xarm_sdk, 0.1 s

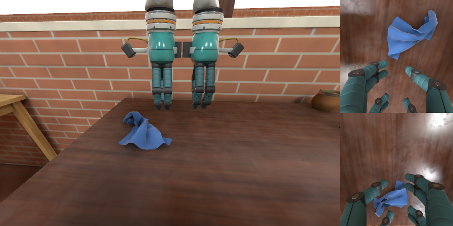R 489 -76 146, 0 0 -100, -100 0 0, 37, tips 0 -28 146, 12 26 147, -12 26 147. L 482 18 146, 1 0 -100, 100 3 1, 37, tips 0 28 146, 12 -26 147, -12 -26 147. Base. Head 0 29. Camera 199 0 260, 88 0 -48, 0 -100 0
right.set_servo_cartesian([488.9, -75.6, 146.0, -180.0, 0.1, -90.2])
right.set_gripper_position(249)
right.move_thumb(0.0, -28.0, 145.9)
right.move_index(11.5, 26.2, 146.7)
right.move_middle(-11.5, 26.0, 146.8)
left.set_servo_cartesian([482.3, 17.5, 145.9, 179.6, -0.3, 91.9])
left.set_gripper_position(248)
left.move_thumb(0.0, 27.6, 145.7)
left.move_index(11.5, -26.2, 146.9)
left.move_middle(-11.5, -26.3, 146.6)
base.move(0.0, 0.0, 0.0)
head.move(0.0, 28.7)

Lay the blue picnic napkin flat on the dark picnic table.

right.set_servo_cartesian([487.7, -73.5, 144.0, -181.0, 0.5, -95.7])
right.set_gripper_position(243)
right.move_thumb(0.0, -27.0, 145.9)
right.move_index(11.5, 25.8, 146.7)
left.set_servo_cartesian([481.3, 29.5, 145.9, 179.6, -0.3, 96.4])
left.set_gripper_position(238)
left.move_thumb(0.0, 26.6, 145.7)
left.move_index(11.5, -25.2, 146.9)
left.move_middle(-11.5, -25.3, 146.6)
base.move(0.0, 0.2, 0.0)
